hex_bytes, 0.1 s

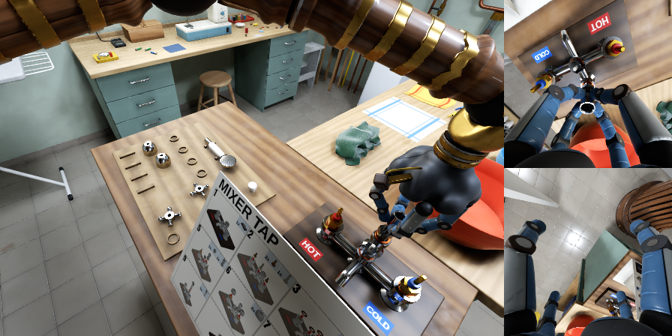R 298 246 -369, 0 100 0, -41 0 91, 195, tips 0 -110 179, 109 0 179, 0 109 179, -109 0 179. L 315 412 265, -1 100 0, -85 -1 52, 22, tips 0 19 178, 20 -1 179, 0 -22 178, -21 0 178. Base. Camera 569, 3 71 70, 100 -4 0

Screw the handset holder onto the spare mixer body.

80080080080080080000080080080080080080080080080080080080080B80B81F800800800F70800800800800800800800800800800800800800800800
